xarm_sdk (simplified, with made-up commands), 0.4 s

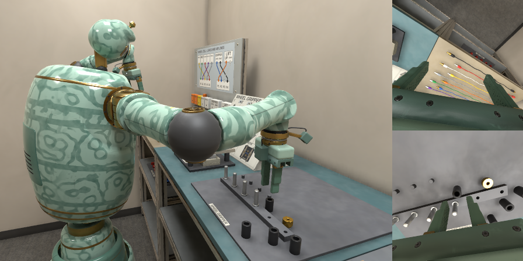R 338 -527 88, 0 1 -100, -41 -91 -1, 35. L 378 298 273, 21 0 -98, 0 100 -1, 110. Base. Camera -214 -864 388, 63 74 -24, 76 -65 0
right.set_servo_cartesian([337.8, -527.4, 87.7, -179.4, 0.2, -24.0])
right.set_gripper_position(273)
left.set_servo_cartesian([378.2, 298.4, 273.0, -179.7, 11.9, -179.7])
left.set_gripper_position(850)
base.move(0.0, 0.0, 0.0)

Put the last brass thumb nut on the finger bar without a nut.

right.set_servo_cartesian([314.7, -596.8, 66.1, -180.1, -0.2, -20.4])
left.set_servo_cartesian([378.4, 298.5, 273.2, -179.8, 12.0, -179.7])
